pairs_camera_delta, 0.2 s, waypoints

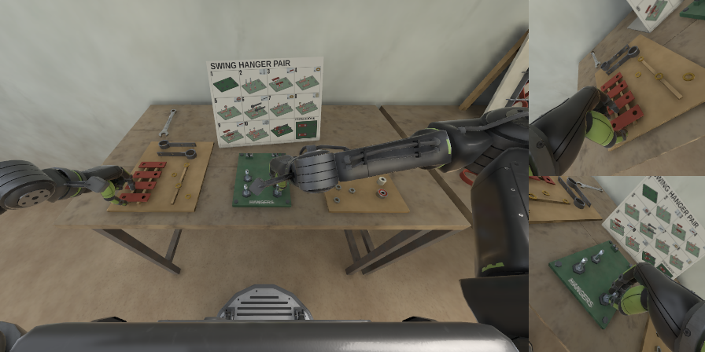R 42 28 520, 0 58 82, -32 -77 55, 0, tips 16 38 124, 24 54 126, 6 52 126, -10 42 58, -21 41 52. L -399 53 514, -1 62 79, 0 79 -62, 21, tips 15 -21 124, 15 -72 126, 6 -43 75, -10 -40 66, -22 -39 60. Base. Head 0 50. Camera 465, 0 -64 -77

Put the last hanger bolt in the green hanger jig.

R: position x=-1 y=+1 z=+3 rotation rx=-0.2 ry=-0.1 rz=+0.0 thumb thumb_x=+0 thumb_y=+7 thumb_z=-2 index index_x=-1 index_y=-3 index_z=-1 middle middle_x=+0 middle_y=-5 middle_z=-2 ring ring_x=+0 ring_y=+1 ring_z=-1 little little_x=+0 little_y=+0 little_z=+0 | L: position x=+0 y=+0 z=+0 grip=-1 thumb thumb_x=+0 thumb_y=+0 thumb_z=+0 index index_x=+0 index_y=+0 index_z=+0 middle middle_x=+0 middle_y=+0 middle_z=+0 ring ring_x=+0 ring_y=+0 ring_z=+1 little little_x=+1 little_y=+0 little_z=+0 | base forward=+0 left=+0 turn_left=+0.0
